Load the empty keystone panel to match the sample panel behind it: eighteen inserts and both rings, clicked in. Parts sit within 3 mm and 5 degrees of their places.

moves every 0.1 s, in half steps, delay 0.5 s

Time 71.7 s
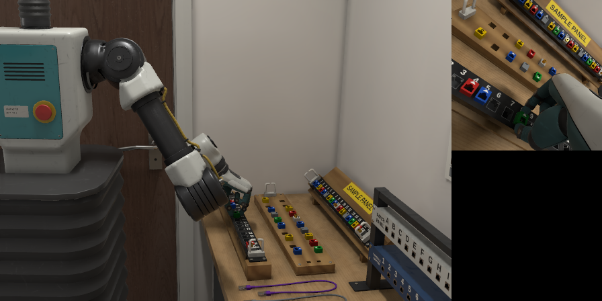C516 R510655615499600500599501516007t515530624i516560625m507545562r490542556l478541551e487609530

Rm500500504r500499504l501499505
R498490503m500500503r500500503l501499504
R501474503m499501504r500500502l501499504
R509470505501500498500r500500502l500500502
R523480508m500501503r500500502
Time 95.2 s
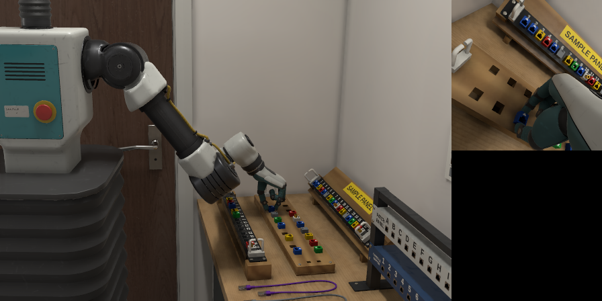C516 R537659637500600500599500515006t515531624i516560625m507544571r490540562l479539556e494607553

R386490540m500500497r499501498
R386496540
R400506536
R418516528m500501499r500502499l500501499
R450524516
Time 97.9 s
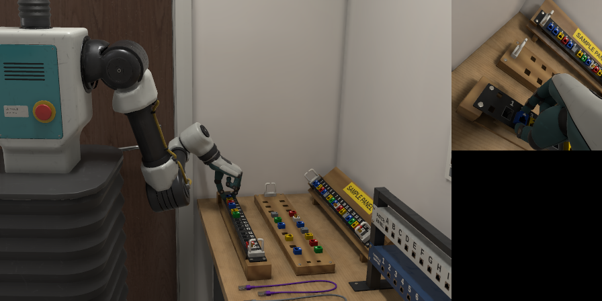C516 R504655649500600500599500515007t515531624i516561625m507545562r490543556l478542551e465620566

Rm500498505r500499503l501498504
R498488499m500499504r500501504l501499504
R500474500r500499505l501499504
R510468503r500499505l500501503
R524478506m499501502l500500501
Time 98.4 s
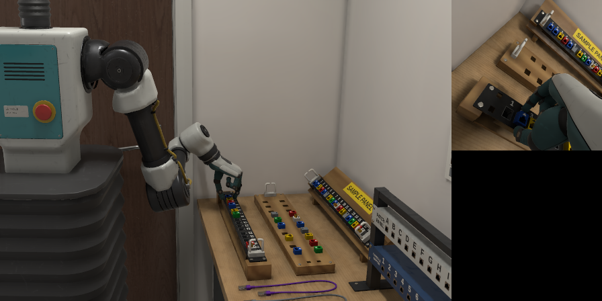C516 R504655649500600500599500515015t515526624i515567626m507544565r490542557l478540552e465620566

R526496507l500500501
R516508504
R500518500m500501501
R492528498
R490528497
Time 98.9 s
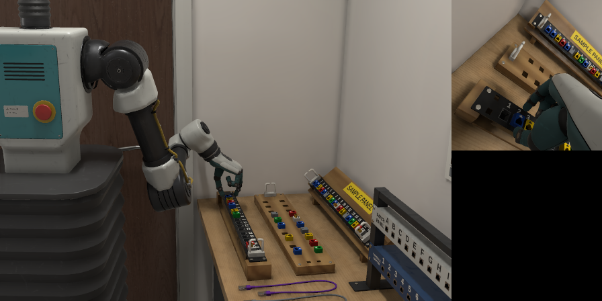C516 R505652649500600500599500516015t515525624i515568626m507542572r490540565l479539559e466620567

R491524495
Rt500495502
Rt500492502
Rt500491503
R497520496t501484502i500505499
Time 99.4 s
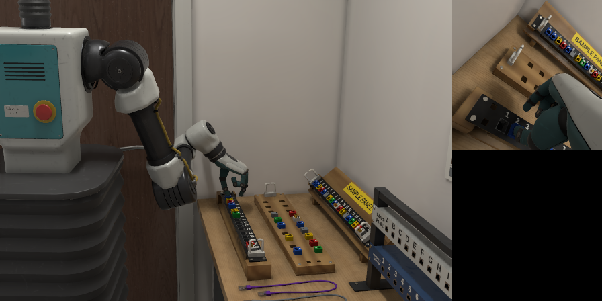C516 R508654650500600501599500515013t515528624i515568626m506544574r490540566l479539560e468619567

R499508497t501474502i500513500
R501494498t501470501
R497482501t500469500i500508500
R496472503500498500500t500470499
R508460511508498502500t499473498
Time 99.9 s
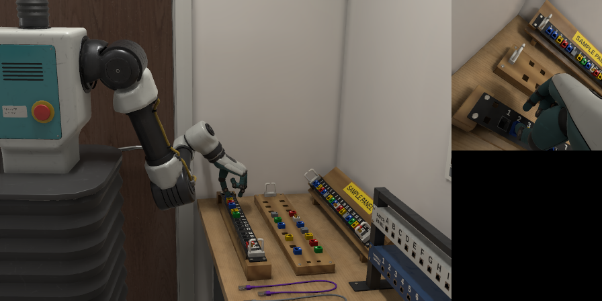C516 R508654650500600501599500515011t515531623i515568626m506544574r490540566l479539560e468619567

R537452525518500501500t499503500
R569464541524500502500t499514501
R590484552528500504500t499515501
R599496560529500505500t500509500
R598500563529500505500
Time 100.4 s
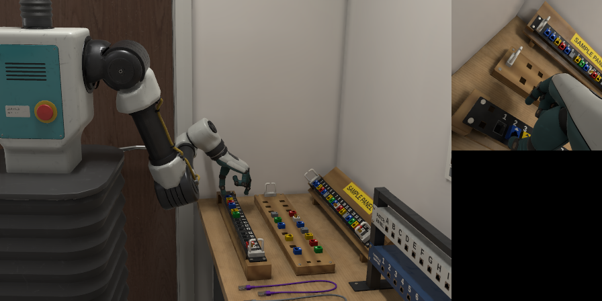C516 R509652650499600500599501516044t516503624i515581625m506544574r490540566l479539560e469619568

R584512556528500504500
R565526543526500503500
R536540522
R514546508
R500546500503500499500
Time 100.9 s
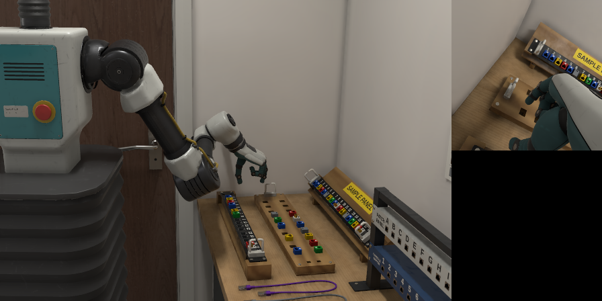C516 R525646660497598518599500516037t515511624i515581625m506544574r490540566l479539560e484612569

R497542498
R498528499
R498518499
R497508501
hold
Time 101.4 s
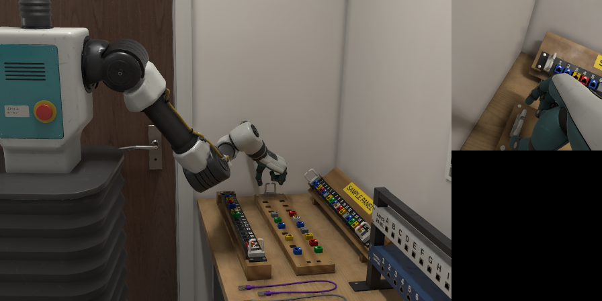C516 R539653670494594533599500516035t515512624i515581625m506544574r490540566l479539560e487608573

hold
hold
Rt500503500i500495500
R499496497
Rt500503500i500495500
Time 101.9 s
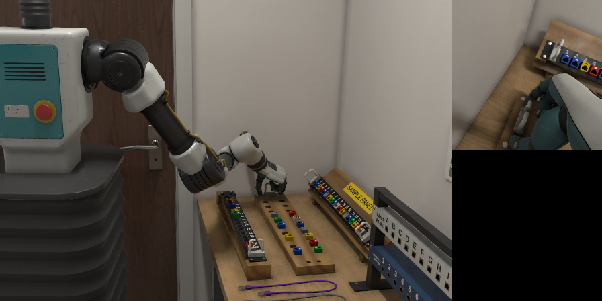C516 R539660670494594534599500516035t515512624i515581625m506544574r490540566l479539560e485610574

Rt500504500i500495500
Rt500504500i500495500
Rt500504500i500495500
Rt500504500i500495500
Rt500504500i500495500
Rt500502500i500497500
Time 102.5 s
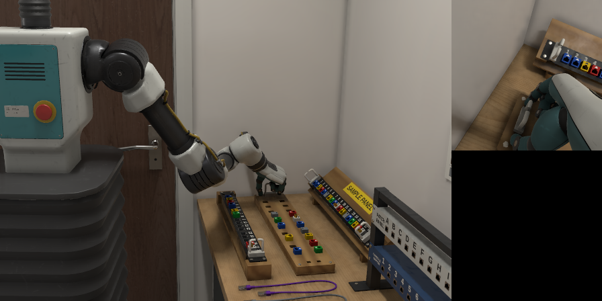C516 R539660670495594534599500516030t515515624i515577625m506544574r490540566l479539560e485610574

Rt501506499i501493498m500500498r500500498l500501498
Rt500511498i501489497m500500497r500500497l501500497
Rm500500497r500500497l501501497
R498494499t500512498i501489498m500500497r500500497l501501497
R497488498t501512498m500500497r500500497
R497480498m500500497r500500497l500500498
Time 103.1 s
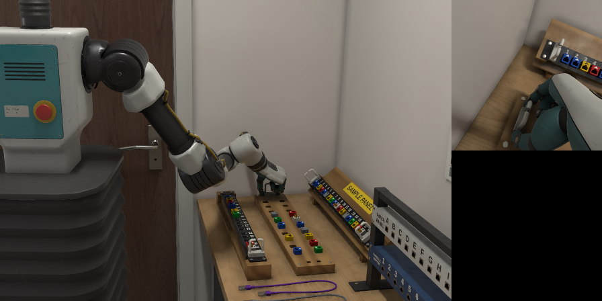C516 R539660670495594534599500516024t515519624i515571626m506544574r490540566l479539560e485610574

R498468499m500500497r500500497l500500498
R494454499
R479444493m500500497r500501497l500501498
R457440487
R423456478m500500497l500501498
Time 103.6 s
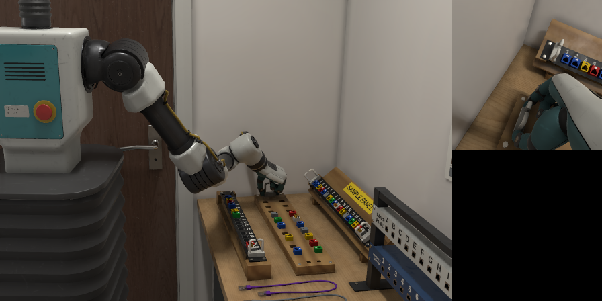C516 R539660670495594534599500516022t515520624i515570625m506544569r490540562l479540555e485610574

R396476472
R383492467m500501498r499501499
R382498469
R394506473
R412516477r500502499
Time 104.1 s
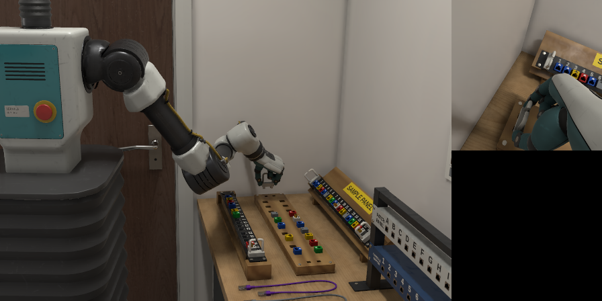C516 R535650669495594534599500516022t515520624i515570625m506544565r490541558l479541552e488609571

R448524487
R476526494
R496518500
hold
hold
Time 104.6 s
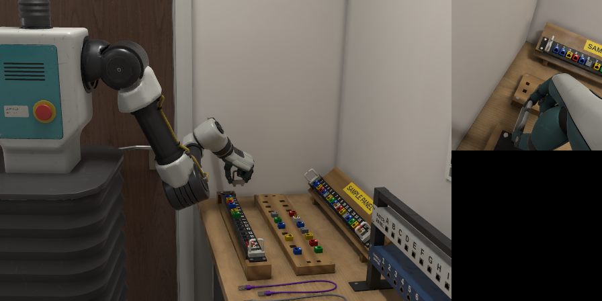C516 R510648662495594534599500516023t515520624i515570625m506545562r490542556l478541551e474618563

hold
hold
R497498501
R499500502
R500506500
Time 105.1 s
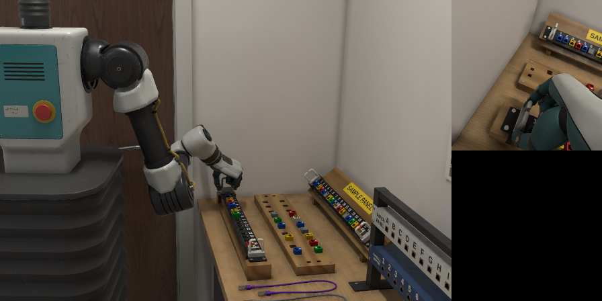C516 R503653660495594534599500516023t515520624i515570625m506545562r490543556l478541551e467620561

R500508500
R500510500
R498506499
R498502499
hold
hold
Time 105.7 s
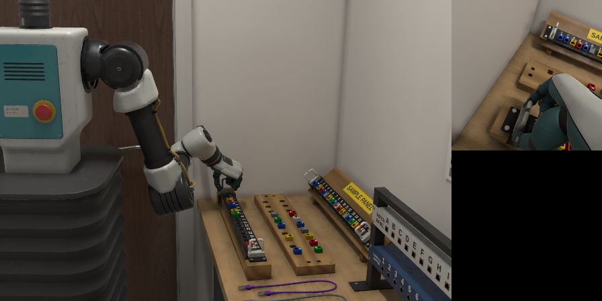C516 R504653660494594534599500516023t515520624i515570625m506545562r490543556l478541551e467620561

R497498501t502523494i503478493m500500502r500499501l500500501
R497500501t504538487i506464485
R497504501t505545481i508457478m500500501r500500501
R498508499r500501500
R498524499t505546480i508456478m500500499r500501499l500500499
R498538499i508456477
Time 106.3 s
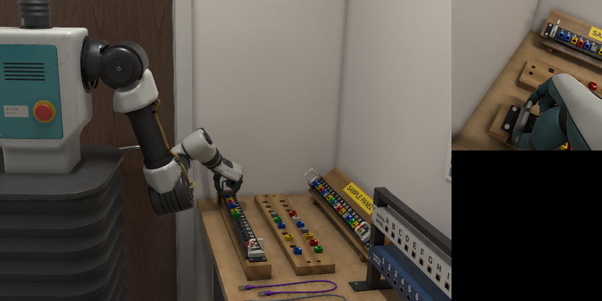C516 R504655660494594534599500516023t515520624i515570625m506545562r490543556l478541551e467620561

R499540497
hold
hold
hold
R500522500t504542482i507458481m500500499
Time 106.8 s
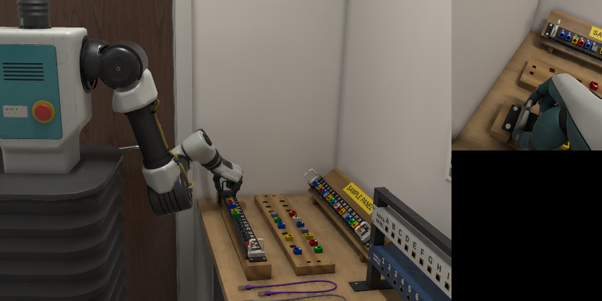C516 R504656661495593535599499516020t515522624i515570625m506545563r490543556l478542551e467621561

R500510500t503535488i505465487r500500499
R500502500t502527492i504472492l500501499
R498494499t501519496i503480496
R498490499t500515497i501485497
R497486501t500513498i500488498l501500500
Rt500511498i500491498
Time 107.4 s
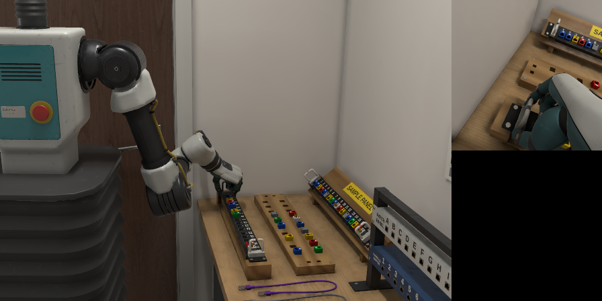C516 R503657660495593536599499516020t516522624i516570624m506545563r490543556l478541551e467621561

Rt501510498i501492498
Rt502509498i501493498m500500501r500500501l501499501
Rt502508499i501493499m500500502r500500502l501499502
Rt502507499i501493499r500499502
Rt501504500i501496500r500499500l500500501
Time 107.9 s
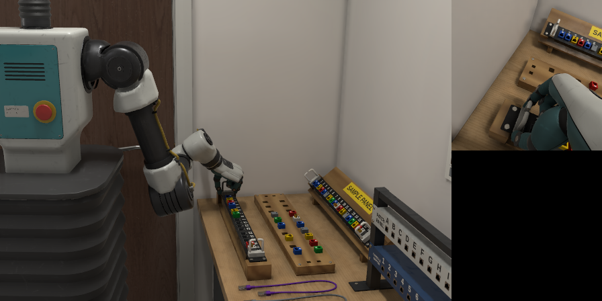C516 R504656660494594534599500516023t515519625i515569625m506545562r490543555l478542550e467621561

Rt499500500i500499500m500500499r500500498l500501499
Rt500498500i500502500
Rt500496499i500504499r500501499
Rt500490499i500511499m500499502r500499502l500499501
Rt500492500i500511500m500499506r500498506l501497503
Rr500499504l500498503
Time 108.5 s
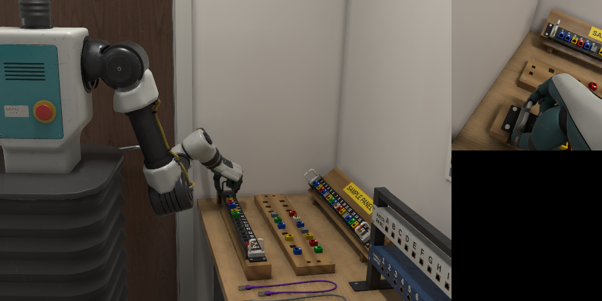C516 R504655660495594534599500516024t515519625i515571626m506545564r490542557l478541552e467621561

Rm500500506r500498504l500499506
Rm500500506r500499505l500499505
Rt500501500
R498490499r499501503
R498480499t500501500r500500502l501500501
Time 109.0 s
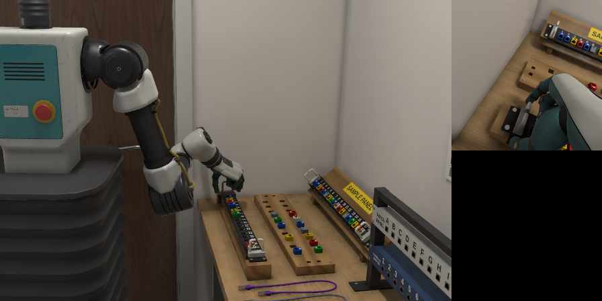C516 R504654660495594534599500516038t514510624i515582625m506544567r491541559l479540553e467620561

R497458501r500500501
R497436501r500500501
R497434501l500500501
R498460499
hold
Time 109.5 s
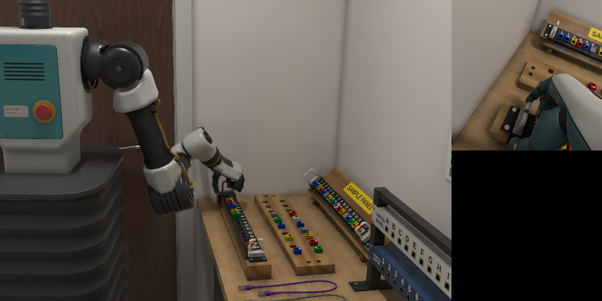C516 R504654660495594534599500516039t515510624i515584626m506544574r490540565l478539558e467620561

R498496499
hold
R498496495
R502498471
R506498444
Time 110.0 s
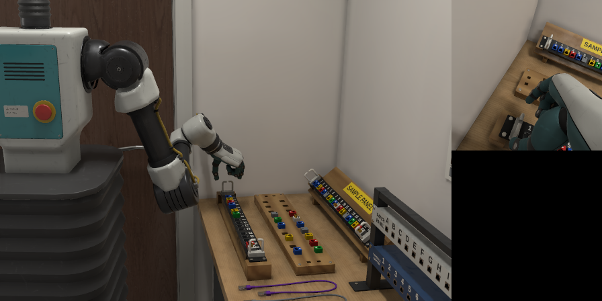C516 R504643660495594534599500516038t515510624i515584626m506544574r490540566l479539560e470619562

R509498425
R509496425
R508496449
hold
hold
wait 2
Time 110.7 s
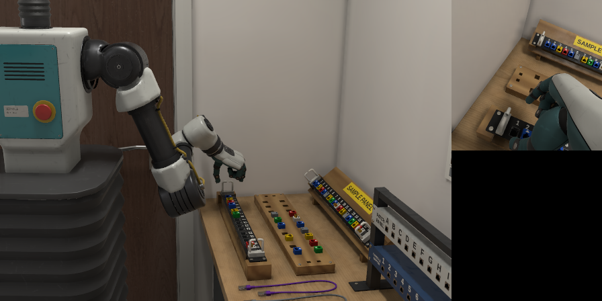C516 R505643652495594534599500516038t515510624i515584626m506544574r490540566l479539560e475618553

R497498501
hold
R498500499
hold
hold
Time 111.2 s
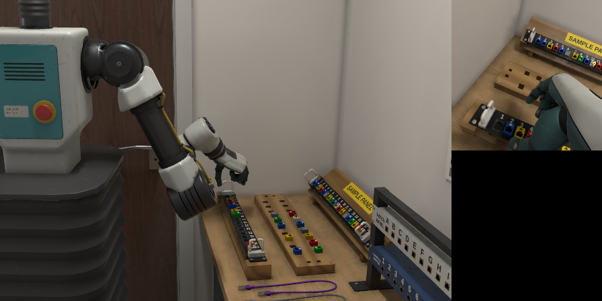C516 R506643646495594534599500516038t515510624i515584626m506544574r490540566l479539560e480615546

hold
hold
B495500490
B486501473
B477501455
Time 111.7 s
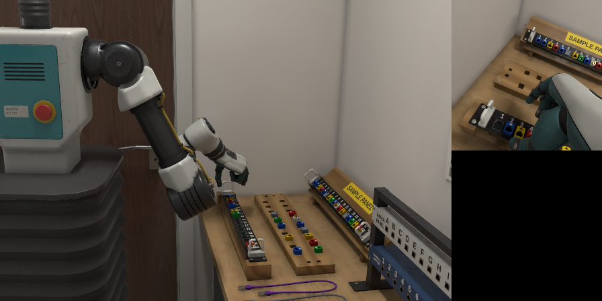C516 R506643645495594534599500516038t515510624i515584626m506544574r490540566l479539560e480615546

B470502443
B467502438
B469502441
B475501452
B483501467
B493500486
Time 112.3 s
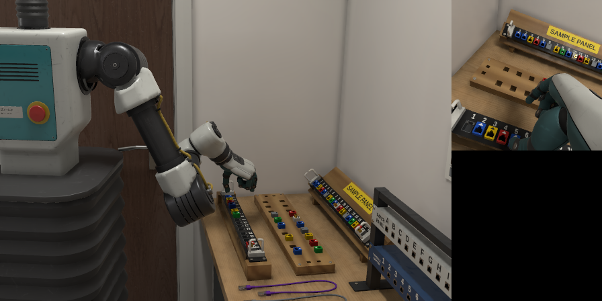C516 R514644630498594534600500507038t515510624i515584626m506544574r490540566l479539560e480615535

hold
hold
hold
hold
hold
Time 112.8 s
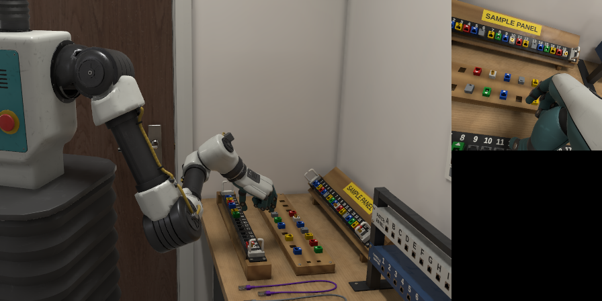C516 R524643594504594535599500490038t515510624i515584626m506544574r490540566l479539560e473616506

hold
hold
hold
R503498504498500499500i500499500
R524496506491496500500t500511500i500488500
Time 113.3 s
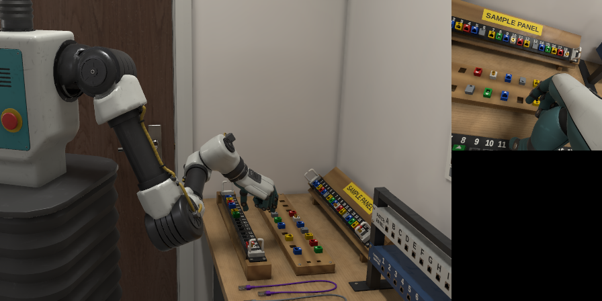C516 R524644595503594534600500490038t515510624i515584626m506544574r490540566l479539560e474615505

R551496512480490498500
R575496517470486500500t500511500i500488500
R585496520466484499500t500503500
R590494520464484498500t500503500
R589498522464484498500t500504500
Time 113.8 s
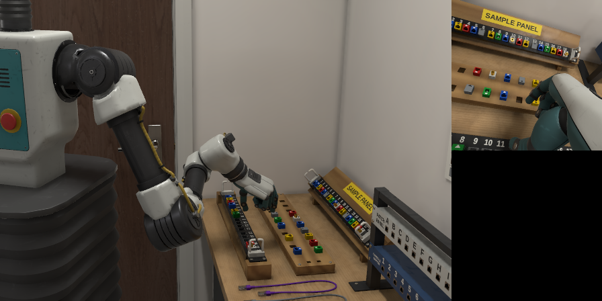C516 R525644595504594534600500490038t515511624i515583626m506544574r490540566l479539560e474615505

R583514519465484497500t501504499i501495499r500500499l500500499
R574532518467484498500t500502500i500499500r500499500l500501500
R550550514469484499500r500499500
R525554509473486499500r500500501
R507540504483492497500r500501500
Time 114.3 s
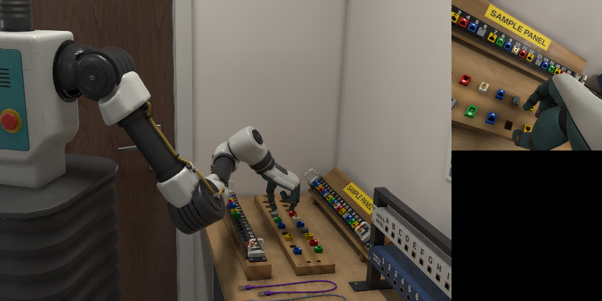C516 R543644598501600510600499502019t515522625i515569626m506544574r490540566l479539560e485611517

R499516502493496496500l500499500
hold
R497498498
R497514498
R498530499
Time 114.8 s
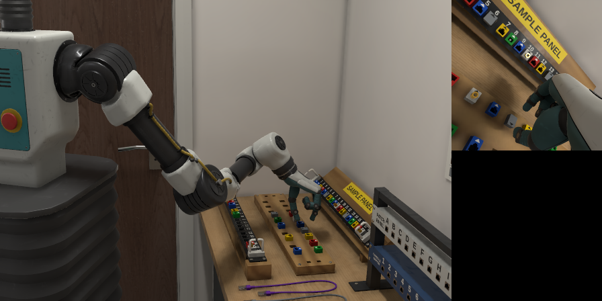C516 R557652600501599486599501514016t515525625i515568626m506544574r490540566l479540560e486609536

R498530499
R498518499
R497508501500500500500
hold
hold
